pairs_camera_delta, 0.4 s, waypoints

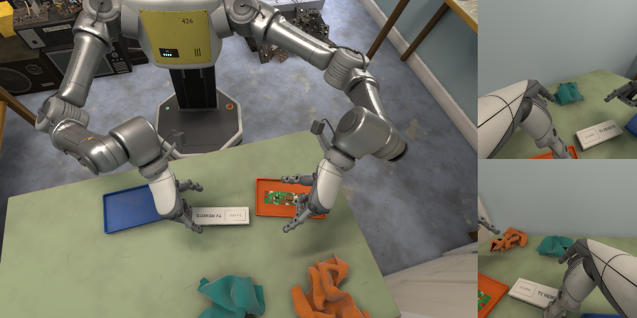R -101 126 626, 51 37 78, 1 90 -44, 63, tips 10 -4 134, 16 104 136, 7 47 79, -11 43 70. L 112 105 590, -61 35 71, -1 -90 44, 73, tips 9 10 133, 17 -112 134, 7 -47 80, -11 -43 71. Base. Camera 742, 4 -43 -90

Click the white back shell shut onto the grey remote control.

R: position x=-41 y=-21 z=-46 rotation rx=+0.1 ry=+1.6 rz=-1.3 grip=+9 thumb thumb_x=-1 thumb_y=-7 thumb_z=-1 index index_x=+0 index_y=+8 index_z=-2 middle middle_x=+0 middle_y=+0 middle_z=+0 ring ring_x=+0 ring_y=+0 ring_z=+0 | L: position x=-1 y=+1 z=+0 rotation rx=+0.3 ry=+0.4 rz=-0.2 grip=+1 thumb thumb_x=+0 thumb_y=+0 thumb_z=+0 index index_x=+0 index_y=+0 index_z=+0 middle middle_x=-1 middle_y=+0 middle_z=+0 ring ring_x=+0 ring_y=+0 ring_z=+0 | base forward=+0 left=+0 turn_left=+0.0
